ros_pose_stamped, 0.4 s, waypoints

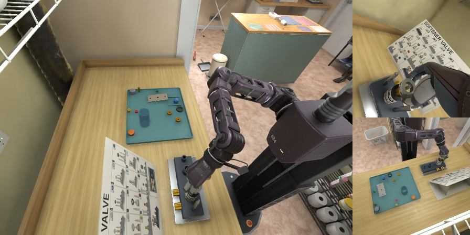R 511 118 163, 0 0 -100, 89 46 0, 36, tips 13 15 105, 20 63 106, 6 63 105, -9 35 47, -18 35 43. Base. Camera 656 282 723, -17 -63 -76, -98 16 9
pose: {position: {x: 0.5114, y: 0.1177, z: 0.1625}, orientation: {x: 0.520, y: 0.854, z: 0.001, w: 0.000}}
gripper: {position: 0.0355}
thumb: {thumb_x: 0.0134, thumb_y: 0.0149, thumb_z: 0.1046}
index: {index_x: 0.0205, index_y: 0.0630, index_z: 0.1056}
middle: {middle_x: 0.0056, middle_y: 0.0632, middle_z: 0.1052}
ring: {ring_x: -0.0087, ring_y: 0.0351, ring_z: 0.0475}
little: {little_x: -0.0181, little_y: 0.0350, little_z: 0.0429}
base: {forward: 0.0000, left: 0.0000, turn_left: 0.000}

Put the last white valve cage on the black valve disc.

pose: {position: {x: 0.5111, y: 0.1178, z: 0.1301}, orientation: {x: 0.520, y: 0.854, z: 0.001, w: 0.001}}
gripper: {position: 0.0208}
thumb: {thumb_x: 0.0145, thumb_y: 0.0280, thumb_z: 0.1026}
index: {index_x: 0.0197, index_y: 0.0564, index_z: 0.1046}
middle: {middle_x: 0.0054, middle_y: 0.0570, middle_z: 0.1035}
ring: {ring_x: -0.0080, ring_y: 0.0344, ring_z: 0.0482}
little: {little_x: -0.0178, little_y: 0.0350, little_z: 0.0429}
base: {forward: 0.0003, left: 0.0005, turn_left: -0.001}
